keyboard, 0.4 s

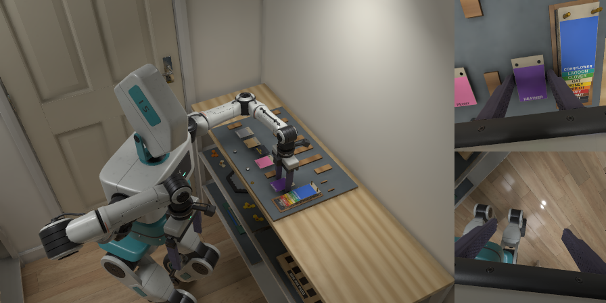R -156 1059 732, 0 100 0, -39 0 -92, 128. L 187 1278 1191, 0 100 0, 42 0 -91, 65. Base. Camera 1308, -2 68 74, 100 3 0

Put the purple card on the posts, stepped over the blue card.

L> x5
